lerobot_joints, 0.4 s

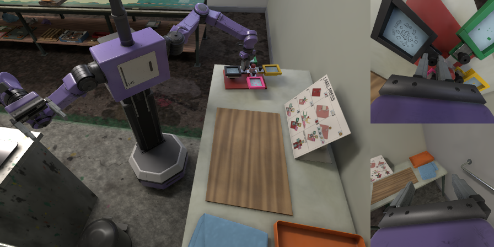R joints -14 61 -109 128 70 96 -32, 400 -413 495, 87 34 -36, 37 -93 3, 94. L joints 71 123 85 91 78 80 118, 189 705 110, 1 0 -100, 8 100 0, 24. Torso joints 801. Base. Camera 993 -256 986, -55 31 -77, 55 83 -5
{"right_j1.pos": -14.5, "right_j2.pos": 61.1, "right_j3.pos": -108.9, "right_j4.pos": 127.8, "right_j5.pos": 70.2, "right_j6.pos": 96.1, "right_j7.pos": -31.7, "right_grip.pos": 100, "left_j1.pos": 70.8, "left_j2.pos": 122.7, "left_j3.pos": 84.6, "left_j4.pos": 91.4, "left_j5.pos": 77.6, "left_j6.pos": 80.5, "left_j7.pos": 118.5, "left_grip.pos": 25, "t1.pos": 801.1, "forward.pos": 0.0, "left.pos": 0.0, "turn_left.pos": 0.0}

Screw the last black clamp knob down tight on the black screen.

{"right_j1.pos": -14.5, "right_j2.pos": 61.1, "right_j3.pos": -108.8, "right_j4.pos": 127.7, "right_j5.pos": 70.2, "right_j6.pos": 96.2, "right_j7.pos": -31.8, "right_grip.pos": 100, "left_j1.pos": 67.5, "left_j2.pos": 122.6, "left_j3.pos": 86.1, "left_j4.pos": 91.4, "left_j5.pos": 80.3, "left_j6.pos": 79.1, "left_j7.pos": 61.7, "left_grip.pos": 19, "t1.pos": 800.5, "forward.pos": 0.0, "left.pos": 0.0, "turn_left.pos": 0.0}
